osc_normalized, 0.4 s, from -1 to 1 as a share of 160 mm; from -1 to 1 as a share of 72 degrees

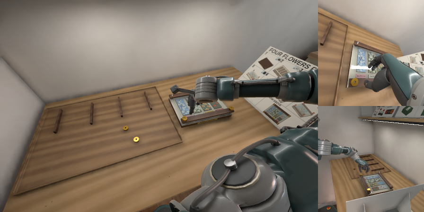R 348 -434 108, 0 0 -100, 66 -75 0, 39, tips 15 19 124, 24 74 125, 6 74 125, -10 40 66, -22 39 60. Base. Head -38 46. Camera 114 -55 558, 55 -42 -72, -61 -79 0

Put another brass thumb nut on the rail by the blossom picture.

[0.335, 0.619, 0.001, 0.003, -0.001, 0.462, 0.17, 0.000, 0.000, 0.000, 0.000, 0.000, 0.000, 0.000, 0.000, 0.000, 0.000, 0.000, 0.000, 0.000, 0.000, 0.000, 0.000, 0.000, 0.000, 0.000, 0.000]
